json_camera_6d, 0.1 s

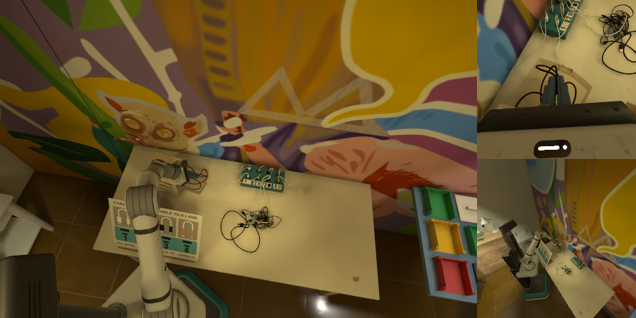R -212 84 1400, 62 19 76, 30 84 -45, 3. Base. Camera 2194, 6 -48 -87
{"arm": {"position": [-0.212, 0.084, 1.400], "rotation": [0.724, -0.509, -0.465, 0.300, 0.840, -0.452], "gripper": 0.003}, "base": [0.000, 0.000, 0.000]}

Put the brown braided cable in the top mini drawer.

{"arm": {"position": [-0.214, 0.091, 1.413], "rotation": [0.761, -0.546, -0.350, 0.385, 0.815, -0.433], "gripper": 0.000}, "base": [0.000, 0.000, 0.000]}
